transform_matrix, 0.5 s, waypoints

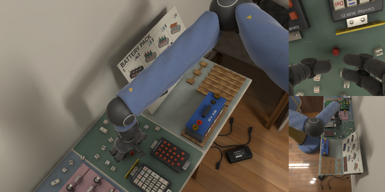R 693 39 51, 16 1 -99, 3 100 1, 18, tips 0 -21 158, 15 19 160, -15 20 161. Base. Camera 263 183 1092, 47 -28 -83, -62 -78 -9
matrix: -0.987 0.026 0.161 0.693 0.028 1.000 0.007 0.039 -0.161 0.011 -0.987 0.051; gripper: 0.018; thumb: 0.000 -0.021 0.158; index: 0.015 0.019 0.160; middle: -0.015 0.020 0.161
base: 0.000 0.000 0.000

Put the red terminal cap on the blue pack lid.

matrix: -0.987 0.026 0.158 0.697 0.027 1.000 0.008 0.038 -0.158 0.012 -0.987 0.009; gripper: 0.017; middle: -0.015 0.020 0.160
